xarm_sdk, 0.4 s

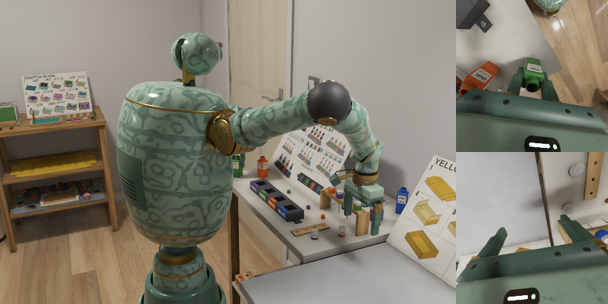R 336 -470 105, 1 0 -100, 27 96 1, 110. L 417 207 57, 0 -1 -100, -45 89 -1, 33. Base. Camera -577 -1112 691, 55 77 -33, 81 -59 -3
right.set_servo_cartesian([335.9, -469.8, 105.1, 179.7, 0.3, 164.1])
right.set_gripper_position(850)
left.set_servo_cartesian([416.8, 207.2, 57.4, -179.6, -0.1, -153.1])
left.set_gripper_position(256)
base.move(0.0, 0.0, 0.0)

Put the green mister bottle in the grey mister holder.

right.set_servo_cartesian([335.9, -469.7, 105.3, 179.6, 0.3, 164.1])
left.set_servo_cartesian([413.7, 185.9, 95.3, -179.5, -0.1, -158.0])
left.set_gripper_position(181)
base.move(-0.2, 0.0, 0.0)
